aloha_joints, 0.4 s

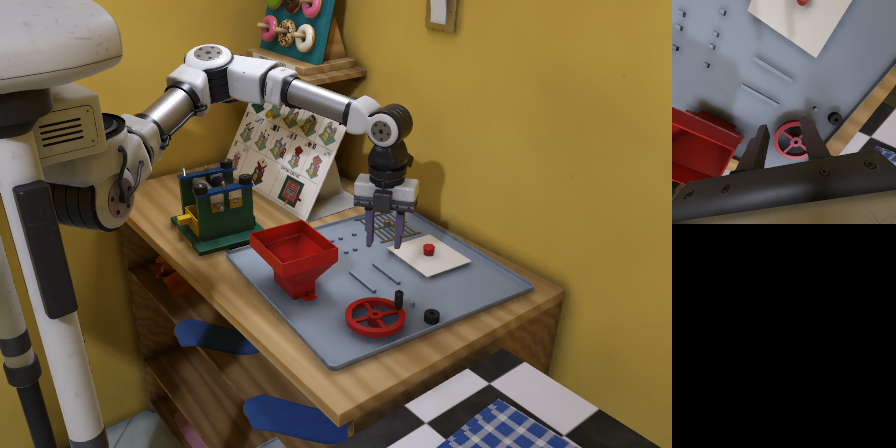R joints -30 107 96 104 75 80 -104, 700 -183 127, 0 0 -100, 53 -85 0, 42. Torso joints 620. Base. Camera -77 -887 693, 61 65 -46, 73 -68 1
[-0.527, 1.872, 1.680, 1.817, 1.301, 1.400, -1.814, 0.38, 0.620, 0.000, 0.000, 0.000]

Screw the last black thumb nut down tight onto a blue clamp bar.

[-0.249, 1.857, 1.801, 1.641, 1.293, 1.328, -2.497, 0.38, 0.620, 0.000, 0.000, 0.000]
